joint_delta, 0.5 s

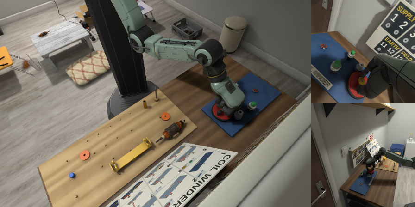R joints -34 23 91 -1 -76 2, 607 369 61, 0 0 -100, 85 53 0, 16, tips 19 32 149, 21 80 150, 8 54 84, -13 50 74. Torso joints 697. Base. Camera 902 35 673, -54 9 -84, 23 97 -5

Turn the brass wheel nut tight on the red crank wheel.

R500500500500500500485t483511499i517490499m500500499r500500500 B500500500
